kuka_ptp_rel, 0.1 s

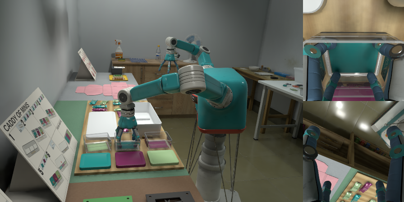R joints 98 110 -66 117 118 -104 -57, 333 -441 993, 1 0 -100, 0 100 0, 126, tips 0 -73 123, 72 0 123, 0 72 123, -72 0 123. L joints 116 87 -124 101 -70 66 -92, 458 443 815, 0 0 -100, -46 -89 0, 78, tips 0 48 124, 45 0 125, 0 -44 125, -45 0 125. Torso joints 284. Base. Camera 251 1431 1323, 10 -95 -30, -99 -12 5

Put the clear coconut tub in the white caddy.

L: GRIP(119.0)
L: SET_thumb({thumb_x 0.0, thumb_y 2.3, thumb_z -1.0})
L: SET_index({index_x 2.4, index_y 0.0, index_z -0.9})
L: SET_middle({middle_x 0.0, middle_y -2.3, middle_z -0.9})
L: SET_ring({ring_x -2.0, ring_y 0.0, ring_z -1.0})
